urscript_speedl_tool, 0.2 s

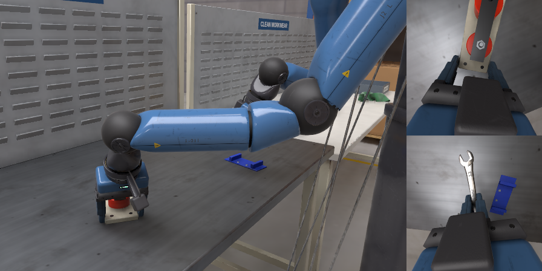R 95 297 942, -39 91 16, 37 0 93, 12. L -167 371 669, -15 91 39, 93 0 36, 71. Base. Camera 391, 1 28 96, 100 -2 0

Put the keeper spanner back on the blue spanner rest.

speedl(in_tool([-0.068, 0.203, -0.006, -0.36, -0.01, 0.84]), a=5) # right
rq_move(254) # right
speedl(in_tool([0.000, 0.000, 0.000, 0.00, 0.00, 0.00]), a=5) # left
rq_move(90) # left
set_base([0.000, 0.000, 0.00])
